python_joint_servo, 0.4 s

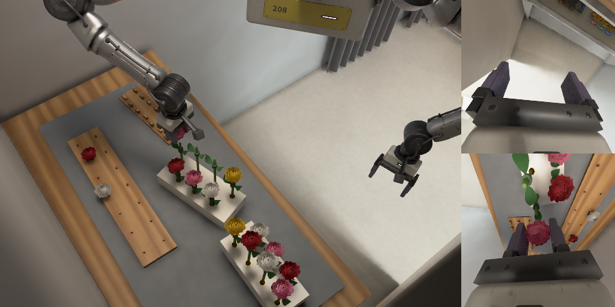R joints 68 66 -113 131 52 -66 10, 301 -292 1066, 1 0 -100, 91 -41 0, 38. L joints 46 71 -116 121 5 -39 71, 253 338 956, 31 -14 -94, -42 -91 0, 94. Torso joints 609. Base. Camera 1001 1 2131, -53 -10 -84, -22 98 2
right.servo_j([1.194, 1.153, -1.971, 2.286, 0.913, -1.148, 0.168])
right.gripper.move(0.038)
left.servo_j([0.811, 1.243, -2.018, 2.104, 0.080, -0.680, 1.244])
left.gripper.move(0.094)
torso.move(0.609)
base.move(0.000, 0.000, 0.000)

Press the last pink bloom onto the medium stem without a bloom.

right.servo_j([1.187, 1.155, -1.971, 2.299, 0.902, -1.153, 0.180])
right.gripper.move(0.040)
